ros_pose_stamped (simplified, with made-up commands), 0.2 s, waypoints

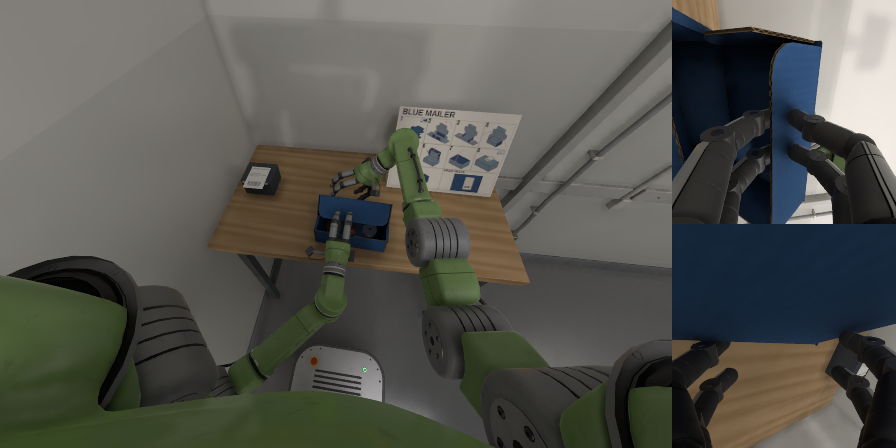R 639 49 975, -4 59 -81, -32 76 57, 96, tips 18 -55 146, 18 57 146, -18 53 147, -18 -54 147. L 500 43 1021, 99 -3 16, -16 1 99, 2, tips 18 10 145, 18 -8 147, -18 -8 147, -18 11 145. Base. Head 8 56. Camera 104 9 1571, 55 8 -83, 14 -99 0
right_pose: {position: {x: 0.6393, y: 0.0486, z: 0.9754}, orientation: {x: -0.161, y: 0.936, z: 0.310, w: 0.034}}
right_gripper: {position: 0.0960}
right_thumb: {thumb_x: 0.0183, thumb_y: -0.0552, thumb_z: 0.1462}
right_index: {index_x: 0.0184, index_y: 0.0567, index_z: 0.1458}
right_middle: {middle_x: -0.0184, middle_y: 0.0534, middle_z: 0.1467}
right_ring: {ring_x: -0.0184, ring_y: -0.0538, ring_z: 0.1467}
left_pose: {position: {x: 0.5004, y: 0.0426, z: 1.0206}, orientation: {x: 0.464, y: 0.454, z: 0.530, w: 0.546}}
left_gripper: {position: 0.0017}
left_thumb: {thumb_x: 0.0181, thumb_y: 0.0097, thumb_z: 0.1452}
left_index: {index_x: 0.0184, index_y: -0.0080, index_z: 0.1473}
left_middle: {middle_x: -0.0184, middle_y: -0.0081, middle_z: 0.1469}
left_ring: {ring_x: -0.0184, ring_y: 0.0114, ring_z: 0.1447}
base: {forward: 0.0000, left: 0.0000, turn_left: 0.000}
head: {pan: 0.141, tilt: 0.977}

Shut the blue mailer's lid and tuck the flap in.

right_pose: {position: {x: 0.6350, y: 0.0503, z: 0.9720}, orientation: {x: -0.159, y: 0.939, z: 0.304, w: 0.030}}
right_gripper: {position: 0.0810}
right_thumb: {thumb_x: 0.0202, thumb_y: -0.0473, thumb_z: 0.1464}
right_index: {index_x: 0.0184, index_y: 0.0525, index_z: 0.1468}
right_middle: {middle_x: -0.0184, middle_y: 0.0543, middle_z: 0.1466}
right_ring: {ring_x: -0.0184, ring_y: -0.0545, ring_z: 0.1466}
left_pose: {position: {x: 0.5027, y: 0.0431, z: 1.0141}, orientation: {x: 0.487, y: 0.480, z: 0.510, w: 0.521}}
left_gripper: {position: 0.0019}
left_thumb: {thumb_x: 0.0181, thumb_y: 0.0125, thumb_z: 0.1451}
left_index: {index_x: 0.0184, index_y: -0.0065, index_z: 0.1443}
left_middle: {middle_x: -0.0184, middle_y: -0.0065, middle_z: 0.1438}
left_ring: {ring_x: -0.0184, ring_y: 0.0117, ring_z: 0.1445}
base: {forward: -0.0002, left: 0.0000, turn_left: 0.000}
